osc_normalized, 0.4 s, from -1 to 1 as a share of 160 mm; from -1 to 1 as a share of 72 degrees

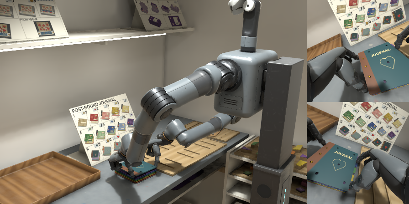R 432 135 46, 6 24 -97, 97 -26 0, 46, tips 15 3 124, 27 87 125, 6 44 73, -13 40 65. L 466 293 46, -2 -27 -96, -100 3 1, 61, tips 15 8 123, 28 -96 126, 6 -44 73, -13 -40 65. Base. Camera -516 1480 806, 55 -79 -27, -82 -58 3

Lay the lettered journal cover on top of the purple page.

[0.001, -0.001, -0.012, -0.004, -0.005, 0.003, 0.07, 0.000, 0.000, 0.000, 0.000, 0.000, 0.000, 0.000, 0.000, 0.000, 0.000, 0.000, 0.000, 0.001, 0.003, -0.012, 0.000, 0.000, 0.000, -0.25, 0.000, 0.000, 0.000, 0.000, 0.000, 0.000, 0.000, 0.000, 0.000, 0.000, 0.000, 0.000, 0.000, 0.000, 0.000]
